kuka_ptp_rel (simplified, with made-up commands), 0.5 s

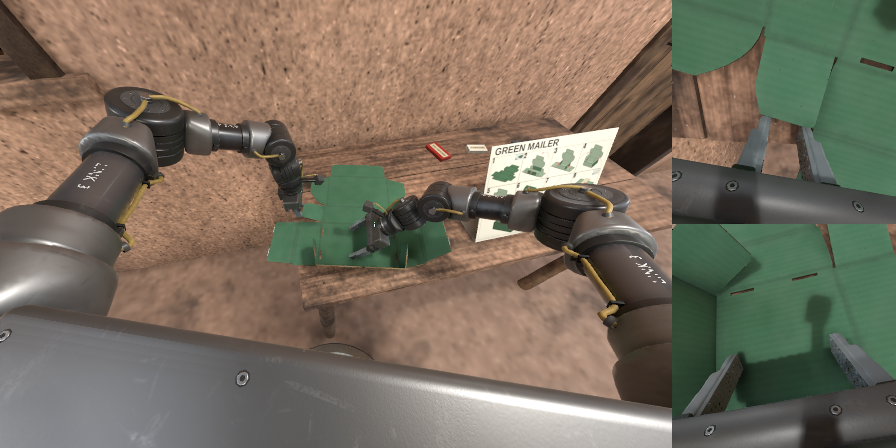R joints 72 21 -107 86 -30 9 -124, 500 7 18, -7 67 -73, 99 11 0, 95. L joints 88 22 -117 82 -58 -3 -112, 591 205 35, 12 -2 -99, -98 -13 -12, 30. Torso joints 723. Base. Head 8 55. Camera 119 11 649, 57 8 -82, 14 -99 0

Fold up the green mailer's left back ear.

R: PTP_REL {A1 0.03, A2 -0.04, A3 0.00, A4 0.07, A5 -0.03, A6 -0.11, A7 0.07}
L: PTP_REL {A1 -0.16, A2 2.50, A3 5.36, A4 -2.42, A5 4.35, A6 12.24, A7 -5.30}
L: GRIP(29.9)
SET_base({forward -0.1, left 0.0, turn_left -0.05})
